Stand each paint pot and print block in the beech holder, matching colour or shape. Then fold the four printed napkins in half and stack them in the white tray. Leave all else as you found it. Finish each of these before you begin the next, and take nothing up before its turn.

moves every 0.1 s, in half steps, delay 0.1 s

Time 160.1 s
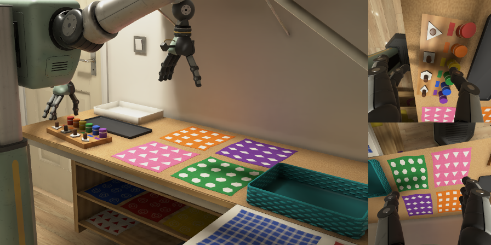C516 R499566607500600500423500564126t500425645i523574647m500574647r477574647e497487534 L376622687499600500564500577099t500559649i523417643m500442650r477417642e327518729

Lt500509497m500492498
hold
R496500501500498500500t500501500i500499500m500499500r500499500 Lt500500499i500502500m500501499r500503500
R489506506500492500500t500505500i500495500m500495500r500495500 L504496497t500496500i500506500m500505500r500506500
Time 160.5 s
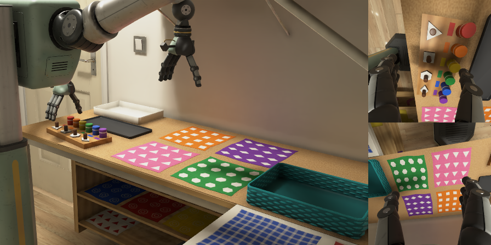C516 R499566607500600500423500564126t500425645i523574647m500574647r477574647e497487534 L376622687499600500564500577126t500574645i523426647m500426647r477425646e327518729

R482514513500484500500t500508500i500492500m500492500r500492500e508508515 L512494496t500492500i500508500m500508500r500508500
R473522520500476500500t500510500i500490500m500490500r500490500e514512526 L518494495500498498500t500490500i500510500m500509500r500509500
R468528527500470500500t500510500i500490500m500490500r500490500 L521492493t500490500i500510500m500510500r500510500
R464528529500468500500t500508499i500490499m500490499r500490499 L523490493t500492500i500510500m500510500r500510500
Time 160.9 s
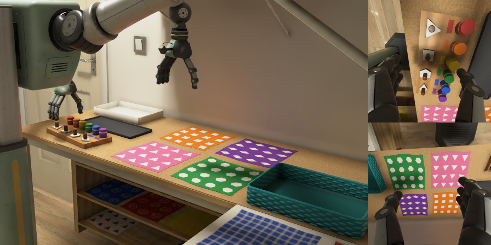C516 R496569610500600500416500555115t500433646i523565647m500565647r477565647e498488537 L378621686500600500564500577114t500567645i523435647m500435647r477435647e329518729

R462530530502468500500t500507499i500489499m500489499r500489499 L523492493t500494500i500510500m500511500r500511500
R462530530502468500500t500506500i500489500m500489500r500489500 L525492492t500494500i500511500m500511500r500511500
R462530530500468500500t500506500i500489500m500489500r500489500 L525490490t500494500i500511500m500511500r500511500
R464530527500468500500t500508500i500489500m500489500r500489500 L523490491t500493499i500511500m500511500r500511500
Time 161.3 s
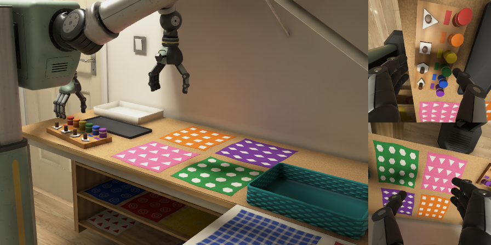C516 R488576616500600500406500533093t500441645i523552646m500552646r477552646e500486546 L384619685500600500564500577093t500559646i523448647m500448647r477448647e336516729

R464530527502468500500t500509500i500489500m500489500r500489500e513508549 L523492493t500492499i500511500m500511500r500511500
R464530529502468502500t500510500i500489500m500489500r500489500e515514550 L523492493t500491500i500511500m500511500r500512500
R464530529500468502500t500510499i500489500m500489500r500489500e514514555 L523492493t500491500i500511500m500511500r500512500
R464530529502466500500t500510500i500490500m500490500r500490500e512516557 L523492493t500490500i500511500m500510500r500510500
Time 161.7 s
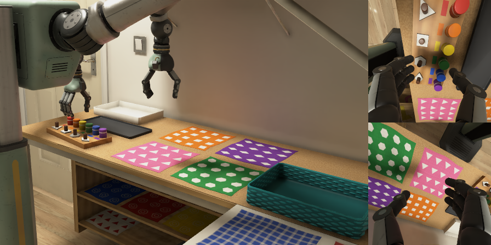C516 R480583623500600500400500508071t500450645i523539647m500539647r477539647e503486557 L390618683500600500563500577072t500550645i523461647m500461647r477461647e342515729

R462530528502466500500t500510500i500495500m500495500r500495500e510514557 L523490493t500490500i500505500m500505500r500505500
R462530528500468500500t500510500i500496500m500496500r500496500e505506560 L525490492t500490500i500504500m500504500r500503500
R462530530500468500500t500511500e501504563 L523492491t500490500
R462530530502468502500t500502500i500498500m500498500r500498500e495506563 L523492491500498500500t500499499i500502499m500502499
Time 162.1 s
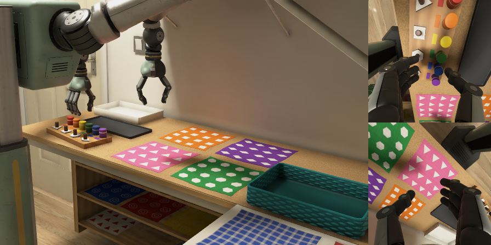C516 R472590629500600500401500483052t500461645i523530647m500530647r477530647e504488570 L396616682500600500564500577052t500540645i523470647m500470647r477470647e348513728

R464530529502468500500t500510498i500494499m500494499r500494499 L523490493t500497499i500503499m500503499r500503499
R464532529500468500500t500503500i500499500m500499500r500499500 L523490493i500501500m500501500r500501500
R464530527500468500500t500503500 L523490493t500495500
R462530528502468500500t500501500i500502500m500502500r500502500 L525492492t500495500i500499500m500499500e525488492
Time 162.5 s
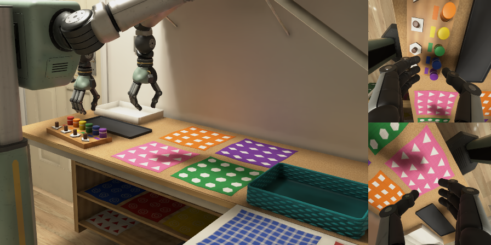C516 R465597636500600499409500459039t500469644i523526646m500526646r477526646e503489585 L401614680500600500563500578045t500535645i523472646m500472646r477472646e354512727

R464530529502468502500t500501500i500502500m500502500r500502500 L525492490t500499500i500500499m500500499
R464530529500468502500 L523490491t500497499i500502499m500502499r500502499
R464530527500468500500 L523490493t500498500i500499500m500499500r500500499
R466528527502470500500 L521492493m500499501
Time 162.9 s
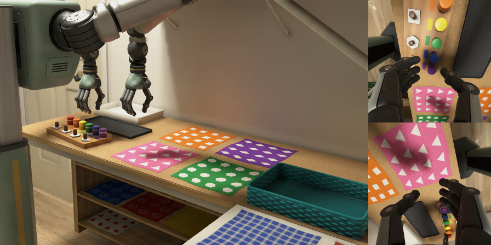C516 R457604643499600500422499438041t500469645i523528646m500528646r477528646e500492598 L407612679500600500563500578042t500532645i523473646m500473646r477472647e360510725

R469524523502474500500 L519494493
R478516515500480500500 L513494494
R485510510500486500500e487502524 L509494495r500500501
R493504505
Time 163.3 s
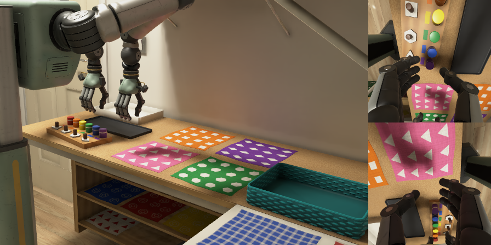C516 R450610648500600500435500424041t500470645i523528646m500528646r477528646e497496608 L411611678500600500563500578041t500530645i523471646m500471647r477472646e363509724

hold
hold
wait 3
R497498496
hold
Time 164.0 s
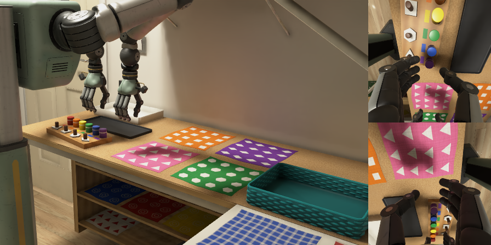C516 R450611649500600500437500422041t500470645i523528646m500528646r477528646e496495610 L412611678500600500563500578041t500530645i523471646m500471647r477472647e364509723

hold
hold
B500497500
B501487500
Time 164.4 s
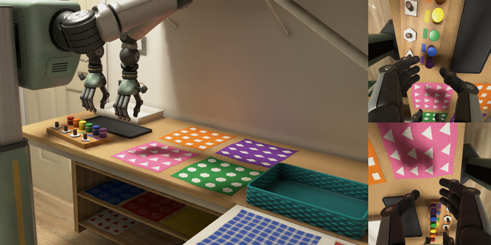C516 R450610649500600500437500422041t500470645i523528646m500528646r477528646e496495610 L412611678500600500563500578041t500530645i523471646m500471647r477472647e364509723

B503472500
B505459500
B506449499
B506443499
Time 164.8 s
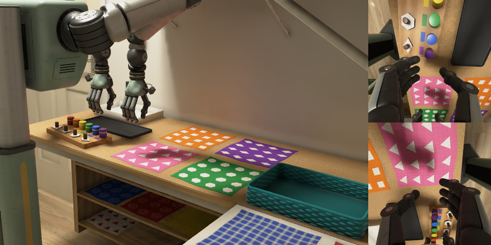C516 R460610642500600500437500422041t500470645i523528646m500528646r477528646e505495603 L423611670500600500563500578041t500530645i523471646m500471647r477472647e373509717

B506440499
B506443499
B506448499
B505456500
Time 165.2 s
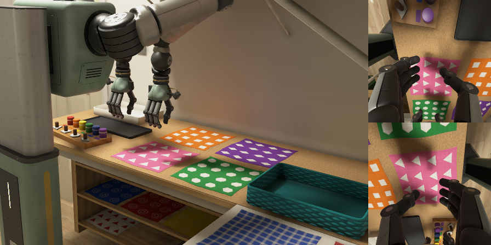C516 R483611626500600500437500422041t500470645i523528646m500528646r477528646e526495589 L445611655500600500563500577041t500530645i523471646m500471647r477472647e394509703

B504467500
B502481500
hold
hold
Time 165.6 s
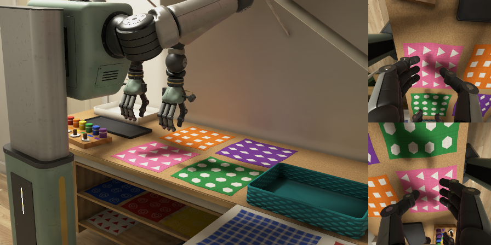C516 R494611619499600500437500422041t500470645i523528646m500528646r477528646e539495581 L456611648500600500563500578041t500530645i523471646m500471647r477472647e407509695

hold
hold
hold
hold
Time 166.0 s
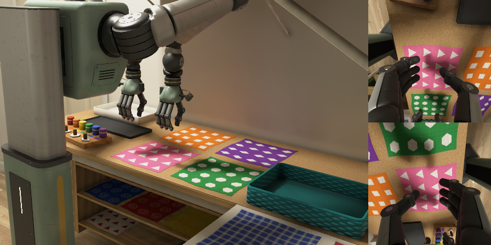C516 R492610620500600500437500422041t500470645i523528646m500528646r477528646e538495581 L454611649500600500563500578041t500530645i523471646m500471647r477472647e407509695

hold
hold
hold
R498500498 L498502498
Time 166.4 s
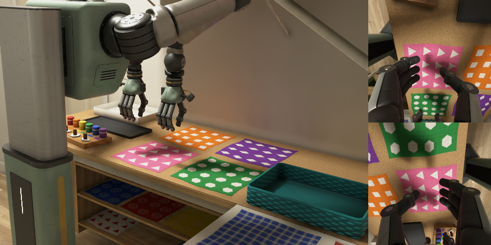C516 R493611620500600500437500422041t500470645i523528646m500528646r477528646e539495581 L455611649500600500563500578041t500530645i523471646m500471647r477472647e407509695

R500510498e500514500 L500510498e500512500
R500526498e500528500 L500524498e498528500
R500540498e500542500 L500538498e498542500
R498548500e500550502 L498548500e500550500
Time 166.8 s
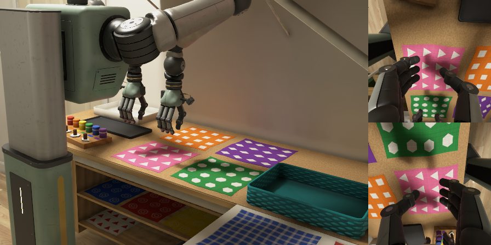C516 R493615620500600500437500422041t500470645i523528646m500528646r477528646e539498581 L455615649500600500563500578041t500530645i523471646m500471647r477472647e407512695

R498556498e501556506 L498556500e502554502
R498548498e501550504 L498550498e502550502
R500538498e500542500 L500540498e500542500
R500536498e500540498 L500536498e500540500
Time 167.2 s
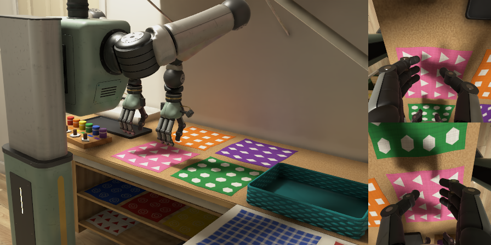C516 R493626620500600500437500422041t500470645i523528646m500528646r477528646e539509582 L455626649500600500563500578041t500530645i523471646m500471647r477472647e408523695

R498542498e500544500 L498540498e500542500
R498542498e500546500 L498540498e500544500
R500538498e500542498 L500538498e498542500
R500526498e499534496 L500528498e496534501
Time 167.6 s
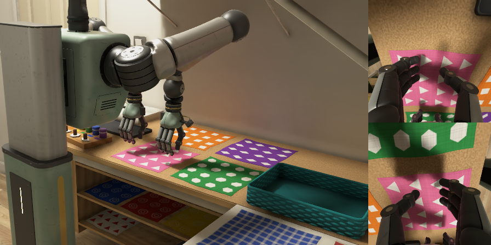C516 R493635620500600500437500422041t500470645i523528646m500528646r477528646e539519581 L455635649500600500563500578041t500530645i523471646m500471647r477472647e407532695

R498512498e498518498 L498512498
Re500506500 L498502498
hold
hold
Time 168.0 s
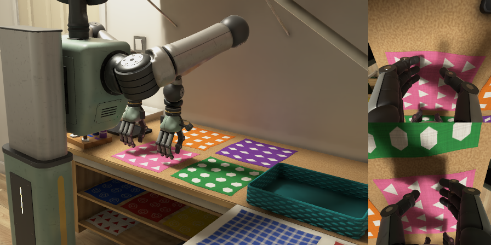C516 R492638620500600500437500422041t500470645i523528646m500528646r477528646e538523581 L455638649500600500563500578041t500530645i523471646m500471647r477472647e407537695

hold
R500504502 L502502500
R503506504 L502504502
R503508506498498502500 L505508505498498502500
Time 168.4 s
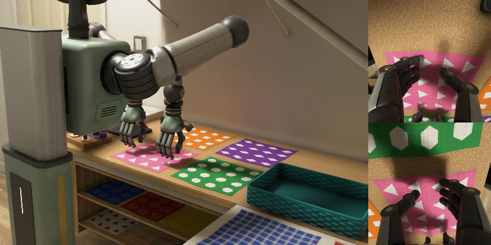C516 R493638620500600500437500422041t500470645i523528646m500528646r477528646e539523581 L455639649500600500563500578041t500530645i523471646m500471647r477472647e407537695

R503510508 L507510507
R503512510498498500500 L509512507498498502500
R503512510498496500500 L507510507498496502500
R503512508498498502500 L505512505
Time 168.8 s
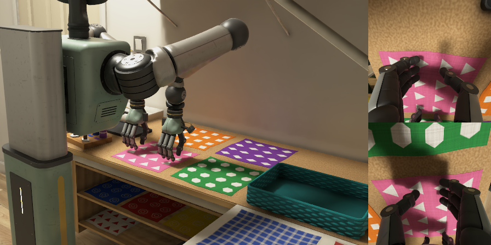C516 R494641622499600498438498421041t500470645i523528646m500528646r477528646e539525582 L457641651498600498562502579041t500530645i523471646m500471647r477472647e408538695

R501514506498498502500 L505514503498498500500
R500514502 L502514502
R500512500 L500512500
R500510498 L500508498
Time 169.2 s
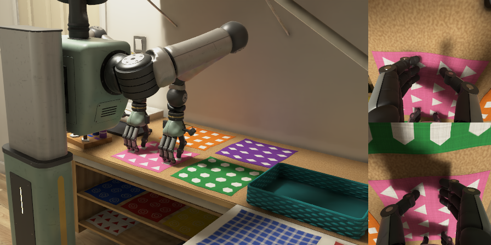C516 R494644624498600497439496421040t500470644i523528646m500528646r477528646e539527584 L458644652498600497561504579041t500530645i523471646m500471647r477472647e408541695

R497512496t500499501 L500504498
L500504498
hold
Rt500498501
Rt500497502
hold
